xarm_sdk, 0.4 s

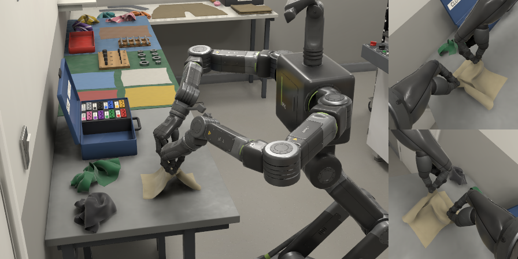R 499 -14 945, -2 14 -99, 90 44 4, 0, tips 15 42 124, 23 45 124, 9 55 125, -10 43 56, -22 42 51. L 497 86 947, -1 -15 -99, -90 43 -5, 0, tips 15 -47 123, 24 -46 124, 7 -53 125, -10 -43 56, -22 -42 51. Base. Camera 713 1536 1808, -17 -88 -44, -98 20 -1
right.set_servo_cartesian([498.8, -14.3, 945.2, 177.4, -8.0, 116.4])
right.set_gripper_position(0)
right.move_thumb(14.8, 42.4, 123.6)
right.move_index(23.2, 44.8, 123.8)
right.move_middle(8.9, 55.1, 124.7)
right.move_ring(-10.5, 42.8, 55.7)
right.move_little(-22.1, 41.8, 50.8)
left.set_servo_cartesian([497.0, 86.2, 947.4, -176.9, -8.0, -116.2])
left.set_gripper_position(0)
left.move_thumb(14.8, -47.4, 123.2)
left.move_index(23.7, -45.8, 124.2)
left.move_middle(6.9, -52.9, 125.4)
left.move_ring(-10.5, -43.3, 55.7)
left.move_little(-22.0, -41.7, 51.0)
base.move(0.0, 0.0, 0.0)

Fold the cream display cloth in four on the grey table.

right.set_servo_cartesian([499.5, -16.4, 993.8, 177.4, -8.1, 114.3])
right.move_thumb(19.9, 74.2, 106.3)
right.move_index(17.6, 30.8, 116.9)
right.move_middle(4.6, 39.2, 116.3)
right.move_ring(-10.7, 42.8, 55.6)
right.move_little(-21.4, 41.2, 50.9)
left.set_servo_cartesian([498.1, 87.7, 996.4, -176.9, -7.8, -114.3])
left.move_thumb(19.4, -78.0, 105.6)
left.move_index(17.5, -30.8, 116.5)
left.move_middle(4.4, -36.6, 115.8)
left.move_ring(-10.2, -42.9, 55.6)
left.move_little(-21.4, -41.3, 51.4)
base.move(0.0, 0.1, 0.0)
